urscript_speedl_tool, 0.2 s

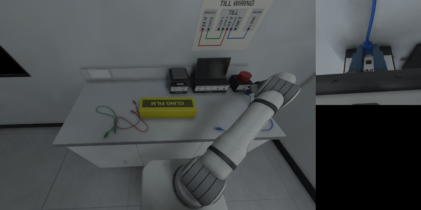R 682 624 643, -2 88 47, -100 0 -4, 15. Base. Head -1 50. Camera 1467, 0 77 64, 100 0 0

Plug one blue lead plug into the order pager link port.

speedl(in_tool([-0.022, -0.011, 0.003, 0.00, 0.00, 0.00]), a=5)
rq_move(237)
set_base([0.000, 0.000, 0.00])
set_head([0.00, 0.00])
